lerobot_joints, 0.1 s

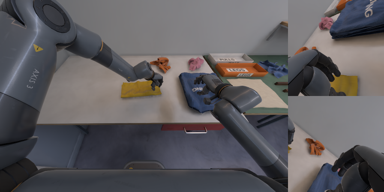R joints -18 52 1 143 17 -55 39, 497 -298 965, 43 2 -90, 90 5 43, 40, tips 17 18 124, 26 75 125, 6 75 124, -15 75 121. L joints 116 25 -139 91 16 -3 127, 592 -83 869, 0 -2 -100, -74 67 -1, 33, tips 17 -22 123, 26 -72 124, 6 -72 125, -15 -72 121. Torso joints 610. Base. Head 0 52. Camera 126 0 1359, 62 0 -78, 0 -100 0
{"right_j1.pos": -18.3, "right_j2.pos": 52.2, "right_j3.pos": 1.2, "right_j4.pos": 143.3, "right_j5.pos": 17.1, "right_j6.pos": -54.9, "right_j7.pos": 39.5, "right_grip.pos": 42, "right_thumb_x.pos": 16.8, "right_thumb_y.pos": 18.2, "right_thumb_z.pos": 123.6, "right_index_x.pos": 26.1, "right_index_y.pos": 74.8, "right_index_z.pos": 124.9, "right_middle_x.pos": 5.6, "right_middle_y.pos": 75.2, "right_middle_z.pos": 124.4, "right_ring_x.pos": -15.1, "right_ring_y.pos": 75.2, "right_ring_z.pos": 121.4, "left_j1.pos": 116.5, "left_j2.pos": 25.5, "left_j3.pos": -139.1, "left_j4.pos": 91.1, "left_j5.pos": 16.4, "left_j6.pos": -2.7, "left_j7.pos": 127.0, "left_grip.pos": 35, "left_thumb_x.pos": 16.9, "left_thumb_y.pos": -22.1, "left_thumb_z.pos": 123.1, "left_index_x.pos": 25.8, "left_index_y.pos": -72.2, "left_index_z.pos": 124.4, "left_middle_x.pos": 5.6, "left_middle_y.pos": -71.8, "left_middle_z.pos": 124.8, "left_ring_x.pos": -14.8, "left_ring_y.pos": -72.3, "left_ring_z.pos": 121.3, "t1.pos": 610.4, "forward.pos": 0.0, "left.pos": 0.0, "turn_left.pos": 0.0, "pan.pos": 0.1, "tilt.pos": 51.6}

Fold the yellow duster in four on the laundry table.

{"right_j1.pos": -18.3, "right_j2.pos": 52.2, "right_j3.pos": 1.1, "right_j4.pos": 143.3, "right_j5.pos": 17.1, "right_j6.pos": -54.9, "right_j7.pos": 39.5, "right_grip.pos": 42, "right_thumb_x.pos": 16.9, "right_thumb_y.pos": 18.0, "right_thumb_z.pos": 123.5, "right_index_x.pos": 25.9, "right_index_y.pos": 74.5, "right_index_z.pos": 124.8, "right_middle_x.pos": 5.6, "right_middle_y.pos": 74.7, "right_middle_z.pos": 124.6, "right_ring_x.pos": -15.4, "right_ring_y.pos": 75.0, "right_ring_z.pos": 121.4, "left_j1.pos": 119.6, "left_j2.pos": 21.1, "left_j3.pos": -141.2, "left_j4.pos": 93.1, "left_j5.pos": 22.1, "left_j6.pos": -7.5, "left_j7.pos": 132.2, "left_grip.pos": 35, "left_thumb_x.pos": 16.9, "left_thumb_y.pos": -21.7, "left_thumb_z.pos": 123.2, "left_index_x.pos": 25.8, "left_index_y.pos": -72.4, "left_index_z.pos": 124.5, "left_middle_x.pos": 5.6, "left_middle_y.pos": -71.6, "left_middle_z.pos": 124.4, "left_ring_x.pos": -15.2, "left_ring_y.pos": -72.1, "left_ring_z.pos": 121.3, "t1.pos": 610.4, "forward.pos": 0.0, "left.pos": 0.0, "turn_left.pos": 0.0, "pan.pos": 0.3, "tilt.pos": 51.6}
